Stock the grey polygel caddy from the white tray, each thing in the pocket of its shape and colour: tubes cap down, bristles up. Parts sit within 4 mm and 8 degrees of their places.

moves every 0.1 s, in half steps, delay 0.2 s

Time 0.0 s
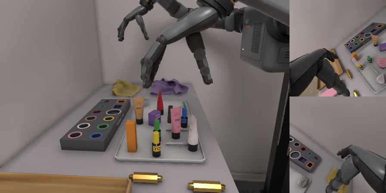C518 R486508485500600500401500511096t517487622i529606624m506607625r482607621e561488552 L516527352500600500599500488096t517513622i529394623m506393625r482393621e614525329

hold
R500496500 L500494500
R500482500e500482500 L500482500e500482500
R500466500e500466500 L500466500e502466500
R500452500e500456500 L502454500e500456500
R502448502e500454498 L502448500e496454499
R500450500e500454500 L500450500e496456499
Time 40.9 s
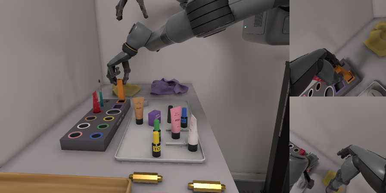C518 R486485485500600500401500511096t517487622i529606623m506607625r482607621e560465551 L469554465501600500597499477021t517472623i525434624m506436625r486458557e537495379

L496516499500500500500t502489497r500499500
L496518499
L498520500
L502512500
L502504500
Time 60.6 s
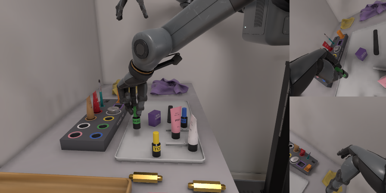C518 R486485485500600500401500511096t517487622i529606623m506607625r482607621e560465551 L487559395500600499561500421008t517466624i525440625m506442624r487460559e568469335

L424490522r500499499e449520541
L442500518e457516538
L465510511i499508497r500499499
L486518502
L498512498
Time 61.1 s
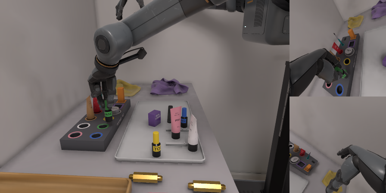C518 R486485485500600500401500511096t517487622i529606623m506607625r482607621e561465551 L466556402500600500561500421007t517465623i525439625m506443624r487458557e554475346

hold
hold
hold
L490506501504502499500
L482514502508502501500
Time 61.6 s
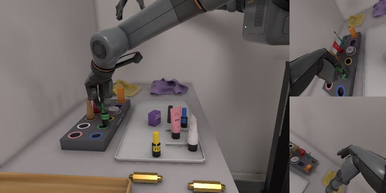C518 R486485485500600500401500511096t517487622i529606623m506607625r482607621e560465551 L464559402500600500561500421007t517465623i525440625m506443624r486457556e552477347

L484516502506500499500
L490516503
L496518503
L500520502
L502514500
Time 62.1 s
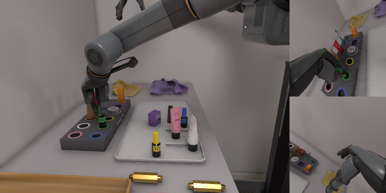C518 R486485485500600500401500511096t517487622i529606623m506607625r482607621e560465551 L461562402500600503561502421007t517465623i525440625m506443624r486457556e550481350

hold
hold
hold
L500502498t501491497i500506498m500503498
L500504498t500497499i500502499m500501499
L502504500502500502500t500501500i500499500m500499500
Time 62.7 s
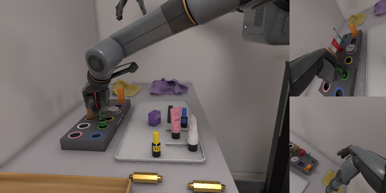C518 R486485485500600500401500511096t517487622i529606623m506607625r482607621e560465551 L461565403500600503561502421007t517465623i525440625m506443624r486457556e550482350

L500498500t500501500i500499500m500499500
L500484500500500500500t500502500i500498500m500498500
L500470500t500502500i500498500m500497500
L504464501500502500500t500506500i501494500m500493500r500501502
L512466500500506500500t500502500i500497500m500496500r500501505
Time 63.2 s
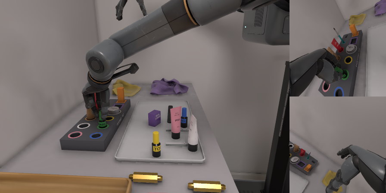C518 R486485485500600500401500511096t517487622i529606623m506607625r482607621e560465551 L461565402500600504561503421011t516468623i525438625m506441624r486457556e550482350

L533472506500518500500t500506500i501494500m500493501r500501505e512480484
L557480506498530500500i500497500r500501505
L578490512498542500500r500501505
L592494512500548500500m500498500r500501505
L597496513500552500500
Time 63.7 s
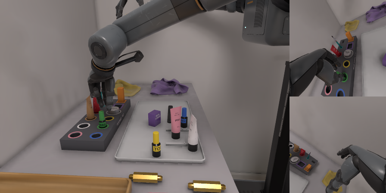C518 R486485485500600500401500511096t517487622i529606623m506607625r482607621e560465551 L468557404500600503550503414025t516474623i525431625m506433625r487459561e554477346

L599500515498554500500e524488481
L599502515498554498500
L599502515498554498500
L599502515500554498500
L597500515500554500500
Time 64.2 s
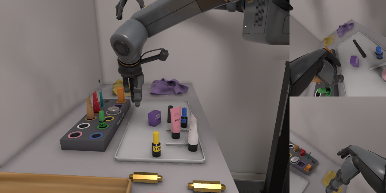C518 R486485485500600500401500511096t517487622i529606623m506607625r482607621e560465551 L493556407500600502506502400028t516475623i526431625m506431625r487460566e561475339

L595502514498552500500
L593506514498550500500e507492495
L586508511498546498500e508492497
L574510510498540498500e500498500
L549514507500526498500
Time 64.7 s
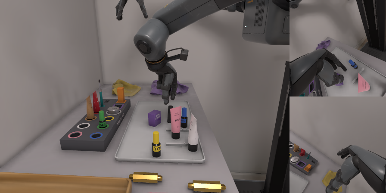C518 R486485485500600500401500511096t517487622i529606623m506607625r482607621e560465552 L519556411499600501458500409028t516475623i526431625m506431625r487460566e566473336

L527516504500514500500
L512512500500506500500
hold
hold
hold
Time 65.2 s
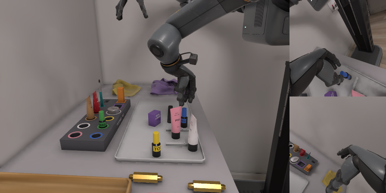C518 R486485485500600500401500511096t517487622i529606624m506607625r482607621e560465551 L530560413499600500440499420028t516475623i526431625m506431625r487460566e566473336

L499510504
L497520506t500497500i500503500m500503500
L499532504502500500500t500495500i500505500m500505500
L498536500m500505500
L500534500t500496500i500505500m500505500
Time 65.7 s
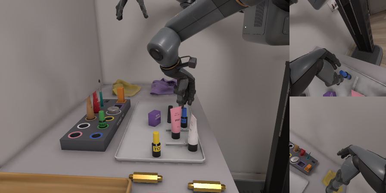C518 R486485485500600500401500511096t517487622i529606623m506607625r482607621e560465551 L530563413499600500440500420025t516474623i525432625m506432625r487460566e565475337

L500524500t500496500i500505500m500505500
L502514500t500496500i500505500m500505500
Lt500496500i499505500m500505500
Lt500501500i500501500m500505500
L500500500m500505500
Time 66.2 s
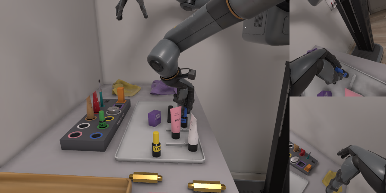C518 R486485485500600500401500511096t517487622i529606623m506607625r482607621e560465551 L530569413499600501440500420012t516468624i525439625m506440625r487460566e564479338

Lm500506500
Lt501497499i500502499m500501499
L500498500t501491498i500504499m500501498r500500499
L500486500r500500497
L496474499i500504499m500502499
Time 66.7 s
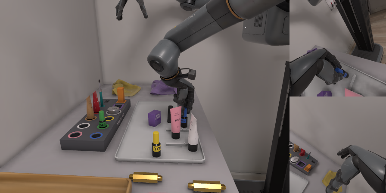C518 R486485485500600500401500511096t517487622i529606623m506607625r482607621e560465551 L530569413499600501440500420010t517469623i525441625m506445625r487460566e564479338

L477470491500494500500t501492498i499506498m500503499r500500497
L453472482500484500500m500504499r500500497
L425474470500476500500t501492498i499507498
L406478462500470500500r500500497
L398482459500468500500e482496513
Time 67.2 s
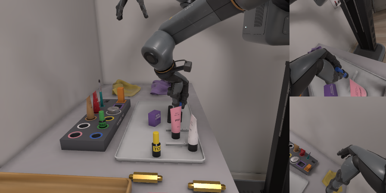C518 R486485485500600500401500511096t517487622i529606623m506607625r482607621e560465551 L523563411499600501446500416008t517467623i525440625m506445624r487460562e565477337

L395484458498466500500r500499497
L398486459498466500500
L398486459500466500500t501490498r500499498
L395486458500466500500t501489497i499507498m500503498r500499498
L397488457498466502500t501491498r500499499
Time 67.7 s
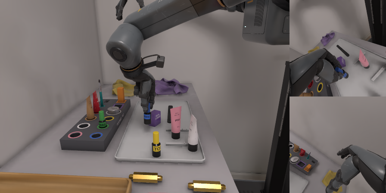C518 R486485485500600500401500511096t517487622i529606623m506607625r482607621e561465552 L496558399500600500474500403007t516467623i525441625m506446624r487459558e560477340

L400488461498468502500t501490496r500499499e461510538
L406490462498470502500t501488496i499508497m500504498e459508542
L415496467498472502500
L430502471498476502500
L457512482498486502500
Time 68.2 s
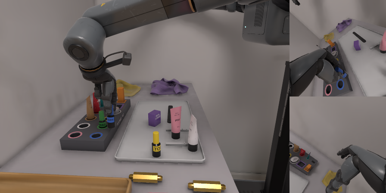C518 R486485485500600500401500511096t517487622i529606623m506607625r482607621e561465551 L469556389500600500504500400007t516466623i525441625m506445624r486458556e550481350

L481518492498494502500
L496514499t502490498m500503499
Lt502492498i499507498m500502499
L500500500
hold
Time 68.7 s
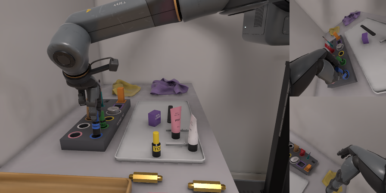C518 R486485485500600500401500511096t517487622i529606623m506607625r482607621e560465551 L461559385500600499513499401007t516467623i525441625m506445624r486458556e545485357

hold
L491506507501500494500
L485512512503500490500
L488514516
L493514509
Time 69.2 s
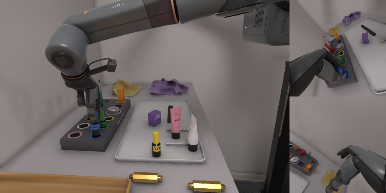C518 R486485485500600500401500511096t517487622i529606623m506607625r482607621e560465551 L460560386502600500513500401007t516467623i525441625m506445624r486458556e544485360

L498518502500500500500
L500520500
L500514500
hold
L500500500
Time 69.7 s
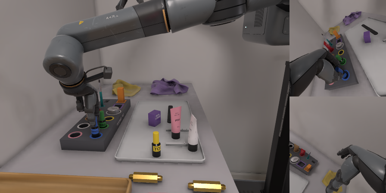C518 R486485485500600500401500511096t517487622i529606623m506607625r482607621e560465551 L459565388505600501513500401007t516467623i525441625m506445624r486458556e539489369

hold
hold
Lm500501500
L500502500t500496499i500504499
L502506500t500501500i500501500m500501500
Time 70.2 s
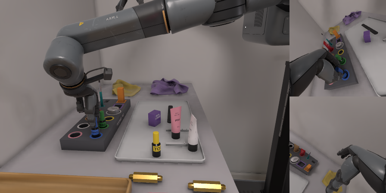C518 R486485485500600500401500511096t517487622i529606623m506607625r482607621e560465551 L459565388504600501513500401007t516467623i525441625m506445624r486458556e539489369

L502506500i500499500m500499500
L502504498t500501500i500498500m500498500
L502492500t500502500i500497500m500497500
L502476500t500503500i500497500m500497500
L504466499500502500500t501507500i501493500m500490500r500501504
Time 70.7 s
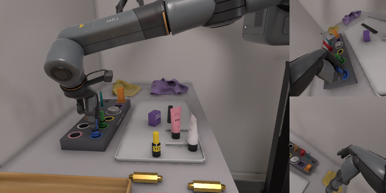C518 R486485485500600500401500511096t517487622i529606623m506607625r482607621e560465551 L459566387504600501513500401011t516469624i525439625m506444624r486458556e540490369

L510462499500506500500t501504500i501495499r500502506
L524464497500514500500t501501500i500498499m500494500r500502508e514474466
L546472494502528500500t500499500m500498500e517474461
L565480489502542500500m500499500r500500504e526482456
L579486487500550500500e534486451
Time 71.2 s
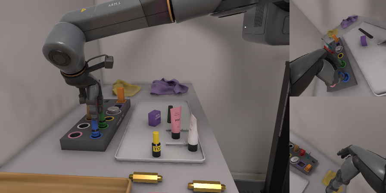C518 R486485485500600500401500511096t517487622i529606623m506607625r482607621e560465551 L463557387504600500505500400024t517474624i525433624m506434624r487460563e542485362

L583488487500554500500e532488455
L587490486502556500500r500500501e531482460
L585490489502554500500e529482464
L585490489502554500500
L585490487500556500500
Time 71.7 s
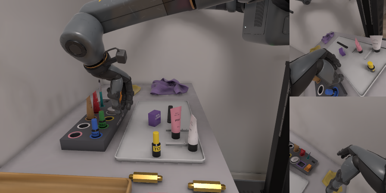C518 R486485485500600500401500511096t517487622i529606623m506607625r482607621e560465551 L484553384502600500459501409023t517473624i525433624m506433625r487460566e550480350

L585492487500556500500
L585492487502556500500
L585492487502554500500
L583492489500554500500
L581492489500554500500
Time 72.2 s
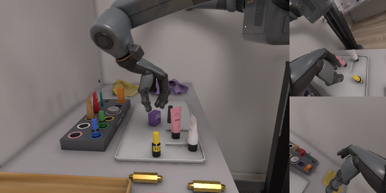C518 R486485485500600500401500511096t517487622i529606623m506607625r482607621e560465551 L506551381500600500420500440023t517473624i525433624m506433625r487460567e560475340

L577496488500550500500e532472482
L569500489502544500500
L554506493502536500500
L536514495500522498500
L518514498500512498500
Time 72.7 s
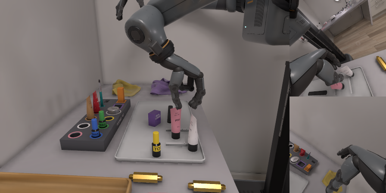C518 R486485485500600500401500511096t517487622i529606623m506607625r482607621e560465551 L526549378499600501402499482023t517473624i525433624m506433625r487460567e570469334

hold
L500502500500500500500
hold
hold
L502512502
L503526504500502500500t500497500i500502500m500503500
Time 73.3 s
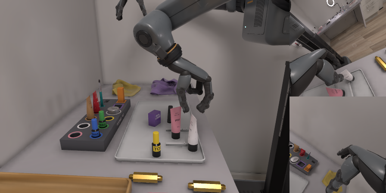C518 R486485485500600500401500511096t517487622i529606623m506607625r482607621e560465551 L530552377499600501401500489023t517473624i525433624m506433625r487460567e571469333

L502540502t500495500i500504500m500505500
L500546502t500495500m500505500
L500542500t500495500i500504500m500505500
L500532500t500496500i500504500m500505500
L500518500t500496500i500504500m500505500
